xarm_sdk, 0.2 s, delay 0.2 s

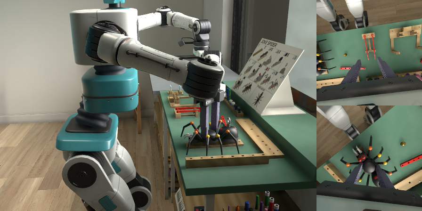R 387 -117 53, 0 0 -100, 69 72 0, 54. L 409 192 136, 0 0 -100, -2 100 0, 64. Base. Camera 161 -1146 497, 4 95 -31, 100 -5 -2
right.set_servo_cartesian([386.6, -117.4, 53.3, 179.9, 0.0, 136.1])
right.set_gripper_position(358)
left.set_servo_cartesian([409.3, 192.1, 135.7, 179.9, 0.0, -178.9])
left.set_gripper_position(423)
base.move(0.0, 0.0, 0.0)

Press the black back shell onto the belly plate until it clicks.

right.set_servo_cartesian([386.3, -118.2, 90.5, 179.9, 0.0, 136.1])
base.move(-0.1, -0.1, 0.0)
